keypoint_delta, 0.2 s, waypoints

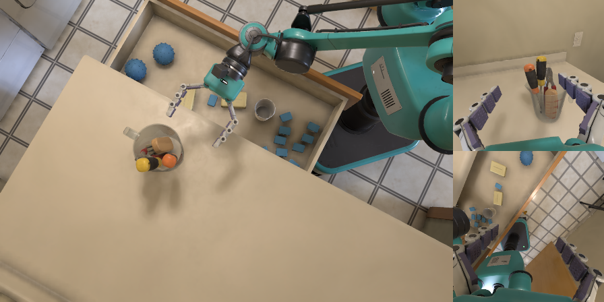R 60 817 519, 0 100 0, 5 0 100, 116. L -78 856 146, -56 14 -82, -83 -11 55, 116. Camera 1951, 0 99 12, 100 0 0

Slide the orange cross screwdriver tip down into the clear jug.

R500500499502499500500499500 L583468518505501497499499503
